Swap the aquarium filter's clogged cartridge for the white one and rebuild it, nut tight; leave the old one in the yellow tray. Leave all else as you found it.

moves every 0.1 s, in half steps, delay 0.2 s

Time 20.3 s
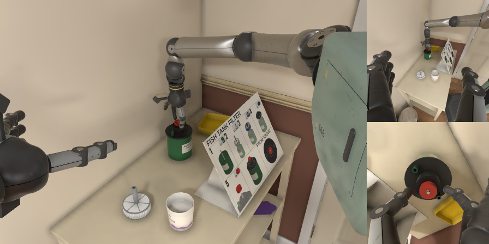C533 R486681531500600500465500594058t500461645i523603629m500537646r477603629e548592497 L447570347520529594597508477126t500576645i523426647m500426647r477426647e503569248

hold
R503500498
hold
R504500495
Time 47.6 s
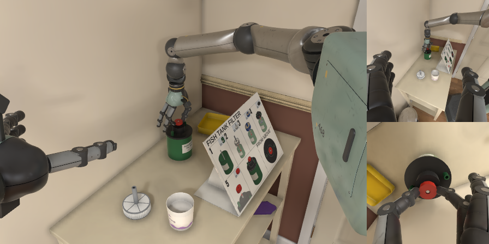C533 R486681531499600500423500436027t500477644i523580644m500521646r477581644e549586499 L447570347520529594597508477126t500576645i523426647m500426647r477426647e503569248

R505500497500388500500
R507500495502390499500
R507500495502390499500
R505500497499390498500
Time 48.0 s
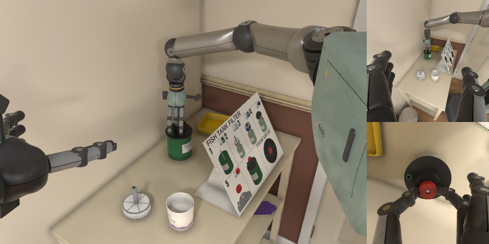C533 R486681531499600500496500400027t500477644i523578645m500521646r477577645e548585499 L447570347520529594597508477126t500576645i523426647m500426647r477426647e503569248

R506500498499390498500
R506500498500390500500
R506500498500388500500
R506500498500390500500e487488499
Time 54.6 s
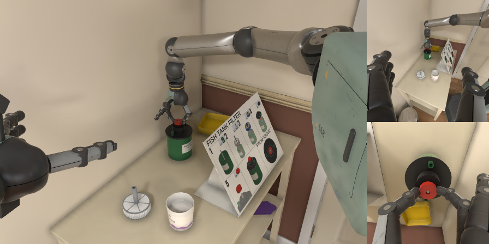C533 R487680531500600500405500532026t500477644i523590639m500522646r477591639e549588499 L447570346520529594597508477126t500576645i523426647m500426647r477426647e503569248

R503500498499388498500e488490496
R502500496499390498500i500499500r500501499
R502500496500390500500
R502500496500390500500
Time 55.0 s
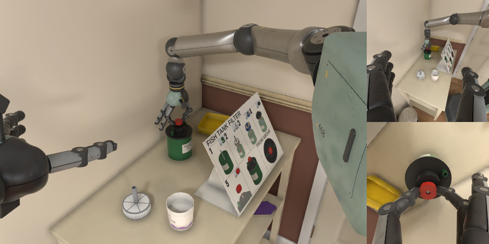C533 R487680531500600500408500461026t500477644i523585642m500522646r477588641e549586499 L447570346520529594597508477126t500576645i523426647m500426647r477426647e503569248

R502500496500390500500i500497501
R502500496499390498500
R502500496499390498500i500496502
R502500496500390500500i500496502
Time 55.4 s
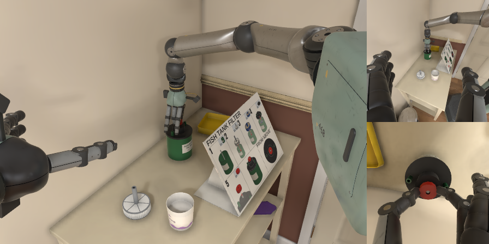C533 R487680531500600500476500403026t500477644i523584642m500522646r477585643e549585499 L447570347520529594597508477126t500576645i523426647m500426647r477426647e503569248

R502500496500390500500
R504500495499390498500e489488495
R504500495499390498500
R502500496500388500500
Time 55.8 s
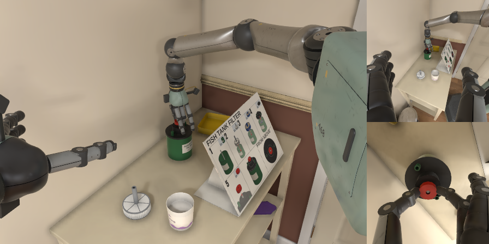C533 R487680531500600500546500411026t500477644i523580644m500522646r477585643e548583499 L447570347520529594597508477126t500576645i523426647m500426647r477426647e503569248

R504500495500390500500
R505500497499390498500
R505500497499390498500
R505500497500392500500
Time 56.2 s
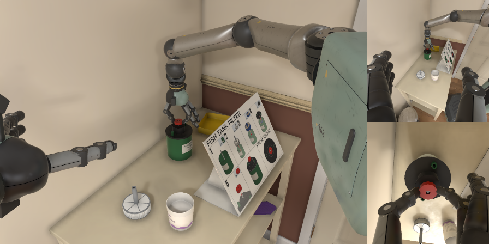C533 R486680531500600500599500484026t500477644i523578645m500521646r477585643e548581500 L447570347520529594597508477126t500576645i523426647m500426647r477426647e503569248

R505500497498390501500
R505498497499416498500
R503496498499460498500
R503494498500490500500
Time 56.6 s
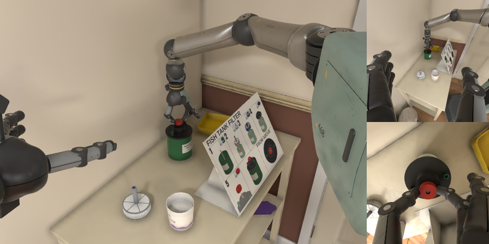C533 R486680531500600500584500554026t500477644i523578645m500522646r477585643e548579500 L447570347520529594597508477126t500576645i523426647m500426647r477426647e503569248

R505490497
R505488497
R503490498
R502492496
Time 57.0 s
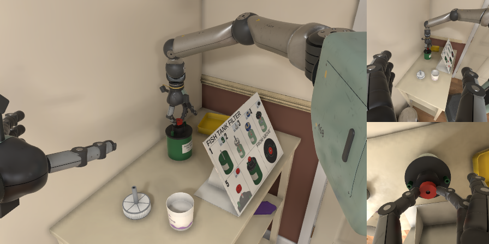C533 R487680531500600500565500576026t500477644i523578645m500522646r477585643e548578500 L447570347520529594597508477126t500576645i523426647m500426647r477426647e504569247

R502494496
hold
hold
R502468496
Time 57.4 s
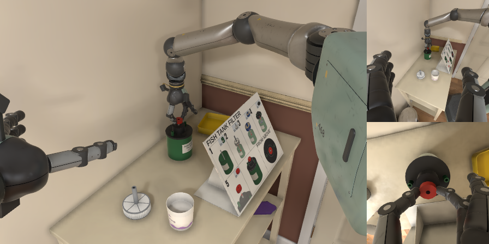C533 R487678531500600500566500575026t500477644i523578645m500522646r477585643e548578500 L447570347520529594597508477126t500576645i523426647m500426647r477426647e504569247

R500444490
R499448474
R498468455500498500500
R493494430500496500500
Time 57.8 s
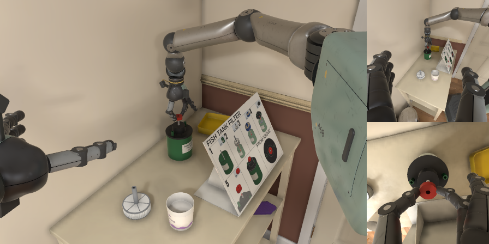C533 R486673530500600500566500575026t500477644i523578645m500522646r477585643e550576501 L447570347520529594597508477126t500576645i523426647m500426647r477426647e503569248

R488516413500496500500e493496500
R489526403500496500500e486500497
R488528399500496500500
R491530399499496498500
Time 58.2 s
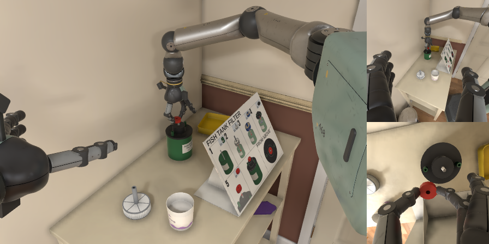C533 R485671517500600500564500577026t500477644i523578645m500522646r477585643e552574502 L447570347520529594597508477126t500576645i523426647m500426647r477426647e503569248

R488528401498496501500
R488530399498494501500
R490534402
R491544409500496500500
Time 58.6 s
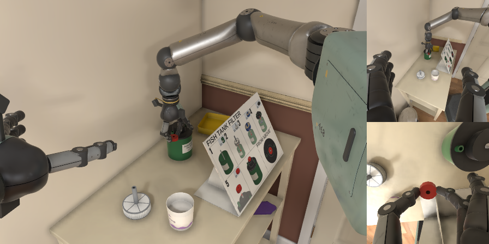C533 R482677498501600500562499578026t500477644i523578645m500522646r477585643e548576500 L447570347520529594597508477126t500576645i523426647m500426647r477426647e503569248

R492558418500494500500
R494572431
R496584449
R497592468e464542469
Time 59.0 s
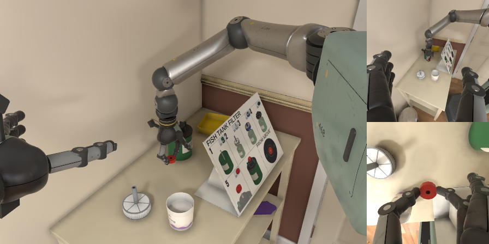C533 R479686477501600500559499581026t500477644i523578645m500522646r477585643e540581496 L447570346520529594597508477126t500576645i523426647m500426647r477426647e503569248

R500594483e468544468
R503580493e479540473
R503560498e484534477
R503542501e487524482
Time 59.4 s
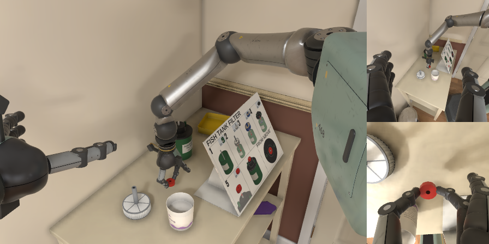C533 R477708467501600500558499581026t500477644i523578645m500522646r477585643e532591489 L447570346520529594597508477126t500576645i523426647m500426647r477426647e504569247

R503526501
R502512499
hold
hold
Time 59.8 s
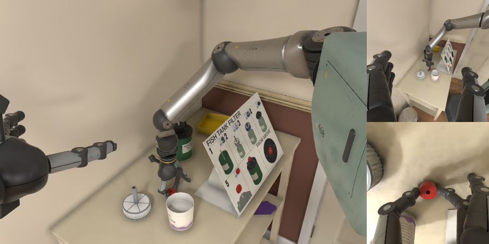C533 R478718468501600500558499581026t500477644i523578645m500522646r477585643e530596486 L447570346520529594597508477126t500576645i523426647m500426647r477426647e504569247

Rt500511497m500484495r500502499
R502498499t500501500m500499500r500501500
R502496499t500499500m500501500
hold
Rt500499500r500499500
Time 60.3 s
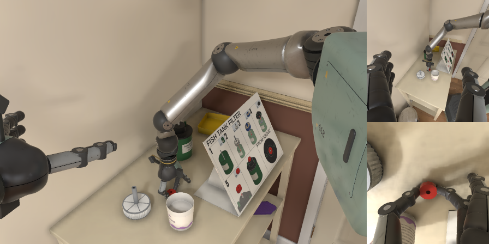C533 R478719467500600500558500581029t500477645i523578645m500523646r477585643e530597486 L447570346520529594597508477126t500576645i523426647m500426647r477426647e503569248

R503494501t500499500i500502499m500500499r500501500
R503470501t500494500i500504498m500504500r500502499
R502444503t500489500i500514492m500509500r500510493
R503430515507506503500t500487500i500516491m500512501r500510493
R508432529514512503500t500487500i500515490m500513500r500507495
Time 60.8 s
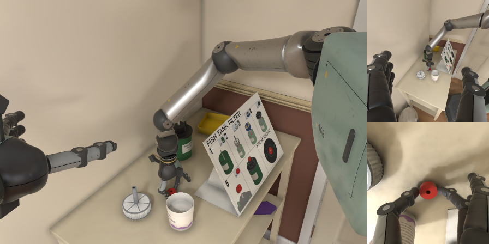C533 R478718467501600500558499581032t500475645i523579645m500524646r477585642e530595487 L447570346520529594597508477126t500576645i523426647m500426647r477426647e504569247

R510442542521518505500t500489500i500512491m500511500r500512491
R511456551525522507500i500505496
R513462557527524508500i500503497r500507494
R513466557527524508500i500504497
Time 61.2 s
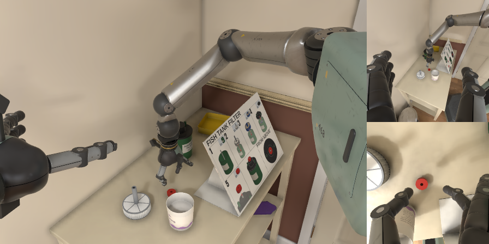C533 R479703474498600510565494576059t500461645i523596635m500538646r477594636e535588492 L447570346520529594597508477126t500576645i523426647m500426647r477426647e504569247

R513466557527524511500i500504496r500504496
R514464559528524512500
R515464560529522514500
R514464559527522515500
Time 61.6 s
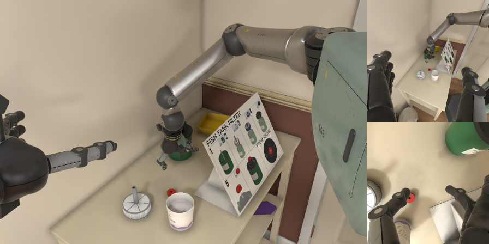C533 R481695487495595530578485561067t500457645i523600631m500542646r477599633e539585495 L447570346520529594597508477126t500576645i523426647m500426647r477426647e503569248

R511464558527522515500
R511464558527522518500e500494500
R514466559527520518500e501492502
R514466559528518519500
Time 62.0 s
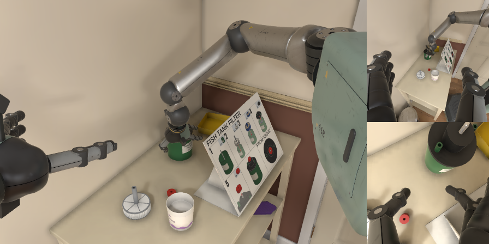C533 R484687501492586550589484543067t500457645i523602629m500542646r477599633e542583496 L447570346520529594597508477126t500576645i523426647m500426647r477426647e503569248

R514466559526518521500
R514466559525518522500
R513468554524516520500
R509472545521512517500
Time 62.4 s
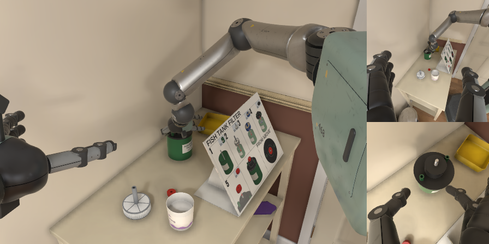C533 R486681512489575565595490528067t500457645i523602629m500542646r477599633e544582498 L447570346520529594597508477126t500576645i523426647m500426647r477426647e503569248

R505484525512508511500
hold
hold
hold
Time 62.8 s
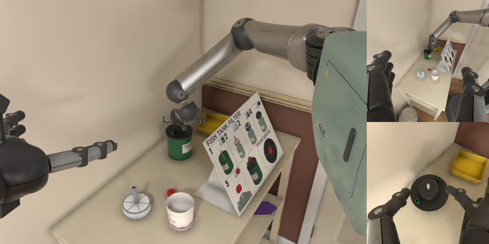C533 R488674524487562578599500516067t500457645i523602629m500542646r477599633e545582498 L447570347520529594597508477126t500576645i523426647m500426647r477426647e503569248

R503496498
hold
R501508509
R497526527
R497540531
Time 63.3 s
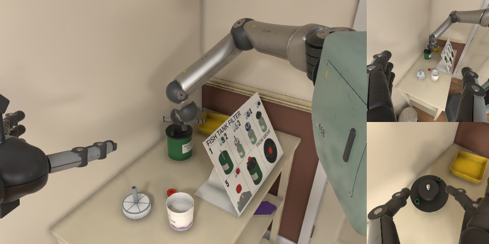C533 R488674524487562578599500516067t500457645i523602629m500542646r477599633e545582498 L447570346520529594597508477126t500576645i523426647m500426647r477426647e503569248

R499548516
R502546503
R502536499
R503522498
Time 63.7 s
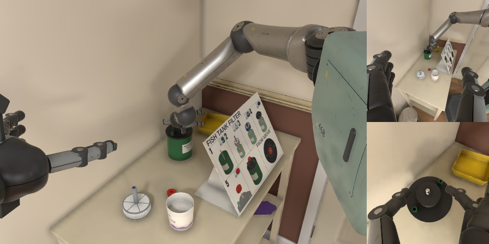C533 R487683529488561578599500516067t500457645i523602629m500542646r477599633e545585497 L447570347520529594597508477126t500576645i523426647m500426647r477426647e503569248

R502508496
hold
hold
hold
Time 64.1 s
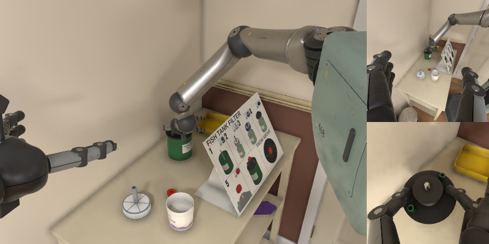C533 R487688529487561578599500516067t500457645i523602629m500542646r477599633e543588496 L447570346520529594597508477126t500576645i523426647m500426647r477426647e503569248

hold
R502498499
R502500499
hold
R502498499
hold
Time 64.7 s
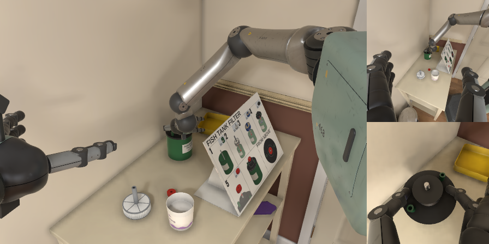C533 R487689529487562578599500516067t500457645i523602629m500542646r477599633e543588496 L447570346520529594597508477126t500576645i523426647m500426647r477426647e503569248

hold
Rt500503500m500496500
Rt500505500m500495500
hold
Rt500505500m500495500
Rt500505500m500495500
Rt500505500m500495500
Rt500505500m500495500
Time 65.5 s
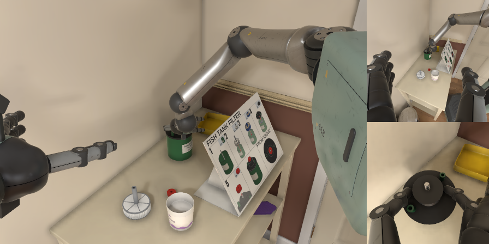C533 R487689529487562578599500516058t500461645i523602629m500537646r477599633e543588496 L447570346520529594597508477126t500576645i523426647m500426647r477426647e503569248

Rt500505500m500495500
Rt500505500m500501500
Rt500504499i500500501m500493499r500503497
Rt500512497i500496503m500480495r500501499
Rt500520494i500494505m500468489r500498502
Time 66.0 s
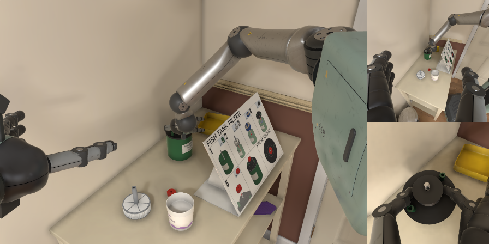C533 R487689529487562578599500516049t500466645i523602629m500534647r477599633e543588496 L447570346520529594597508477126t500576645i523426647m500426647r477426647e503569248

R502482499t500521494i500494505m500467489r500496503
R502456499t500522493i500494505m500466488r500495504
R502434499i500494505r500495504
R502424496i500493505r500494504
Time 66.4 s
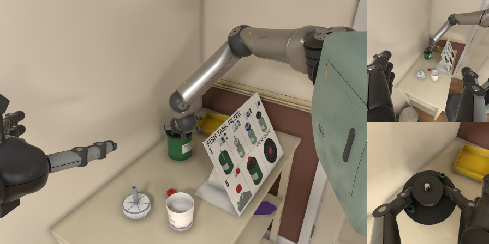C533 R487686530487562578599500516046t500468645i523597634m500531646r477595636e543587497 L447570347520529594597508477126t500576645i523426647m500426647r477426647e503569248

R499420496t500522494i500493504r500496503e507468507
R495422493502500499500i500493504e501472504
R489434484502498499500i500493504r500497501
R479458470502494499500i500493504r500499500
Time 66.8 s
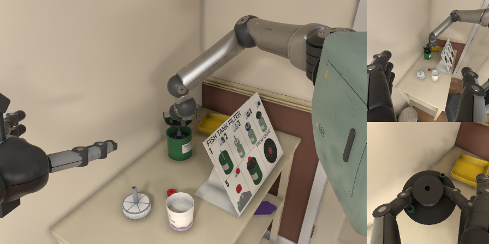C533 R486671529487562578599500516046t500468644i523589639m500531646r477589640e548581500 L447570347520529594597508477126t500576645i523426647m500426647r477426647e504569247

R464488455500488500500i500493504
R452518441500486500500i500494503r500496502
R445538431500484500500r500494503
R444546429500482500500
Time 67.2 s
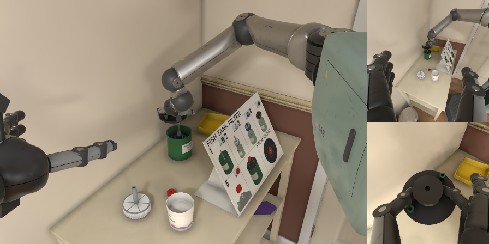C533 R482664524483562577598500521046t500468645i523582643m500531646r477588640e546578499 L447570347520529594597508477126t500576645i523426647m500426647r477426647e503569248

R444548427500482500500i500498501r500495503
R445546428501482502500r500495502
R445548428501482502500
R447552430500482500500
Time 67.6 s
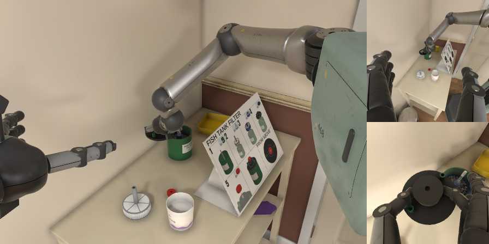C533 R467676507473562574594499535046t500468645i523578645m500531646r477581644e534584492 L447570347520529594597508477126t500576645i523426647m500426647r477426647e503569248

R450560435498480501500e455528453
R458570444499480503500e458526454
R468578457501486502500e462538449
R476588465
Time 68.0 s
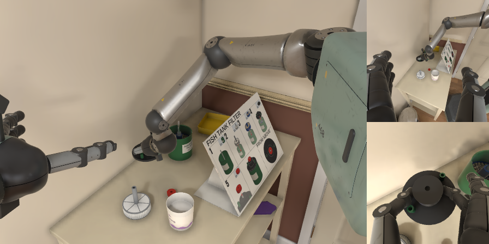C533 R455689493463561570588500547046t500468645i523577645m500531646r477578645e523591482 L447570346520529594597508477126t500576645i523426647m500426647r477426647e504569247

R487588477
R494574487
R501556497
R504536499498498501500
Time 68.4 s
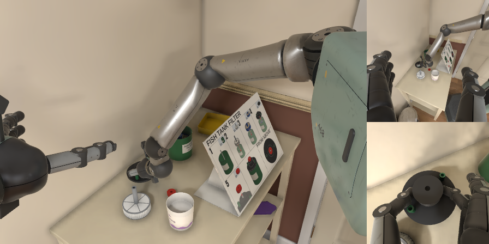C533 R449708486460561569586499551046t500468645i523577646m500531646r477578645e516601470 L447570346520529594597508477126t500576645i523426647m500426647r477426647e504569247

R504518499
R503506498
hold
hold
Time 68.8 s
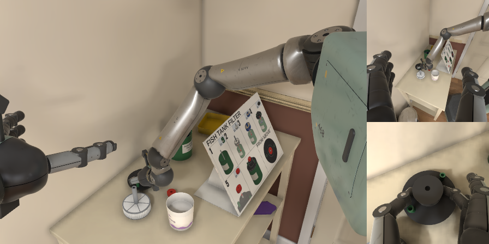C533 R449716486459561568586500552046t500468645i523577646m500531646r477578645e515607465 L447570346520529594597508477126t500576645i523426647m500426647r477426647e504569247

hold
R503498501t500511498m500482496
Rt500499500m500499500
Rm500501500
hold
Rt500499500
R501494502m500501500
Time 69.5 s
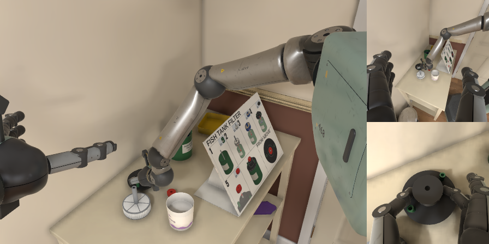C533 R449715486459561568586500552050t500466645i523577646m500533646r477578645e515607465 L447570346520529594597508477126t500576645i523426647m500426647r477426647e504569247

R503474501t500495500i500502499m500504500r500502499
R503452501t500492500i500513493m500507500r500512494
R508436504i500514492m500506500r500517491
R517428510499502498500t500496500i500514492m500503500r500514492
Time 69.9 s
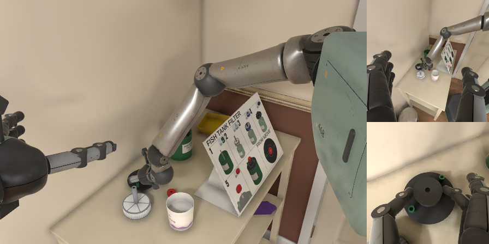C533 R449714486459561568586500552052t500464645i523577645m500534646r477578645e515605467 L447570346520529594597508477126t500576645i523426647m500426647r477426647e504569247

R533428523489504495500i500513491r500513491
R551434535480504489500i500512491r500509493
R564442543475504488500r500508494
R571448546475504488500r500504496
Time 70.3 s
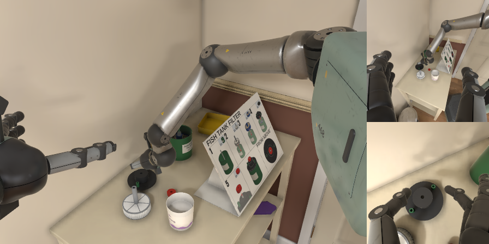C533 R454697489462566565586500551063t500459645i523595635m500539646r477596635e520595478 L447570346520528594597508477126t500576645i523426647m500426647r477426647e504569247

R575448548474506487500r500502498
R574448546475506485500i500501499r500503497
R571448546475506485500i500501499
R571448546475506485500
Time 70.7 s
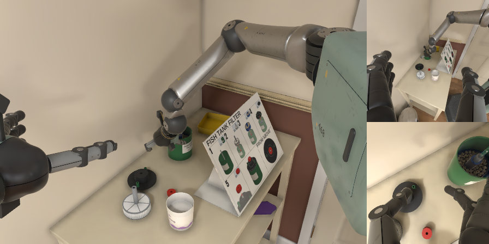C533 R468688498469579554588502548063t500459645i523601630m500539646r477599632e538582494 L447570346520529594597508477126t500576645i523426647m500426647r477426647e504569247

R572450548475506485500
R571452546476506487500
R562456540479506488500
R550462531483504490500
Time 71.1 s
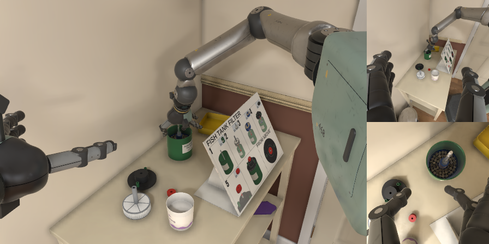C533 R483677508480590539590501544063t500459645i523602629m500539646r477600631e558575503 L447570346520529594597508477126t500576645i523426647m500426647r477426647e503569248

R529478517491502494500
R511492505
hold
hold
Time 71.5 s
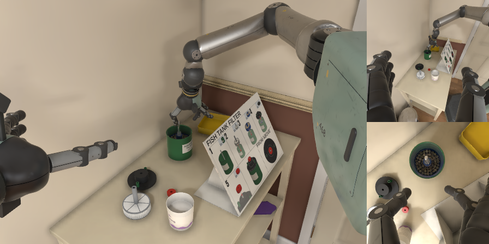C533 R494670515487595528591500541063t500459645i523602629m500539646r477601631e571573506 L447570347520529594597508477126t500576645i523426647m500426647r477426647e503569248

R494516516t500502500m500498500r500502498
R488534532500500500500t500505500m500495500
R485542537t500509500m500491500
R481542540t500511500m500489500
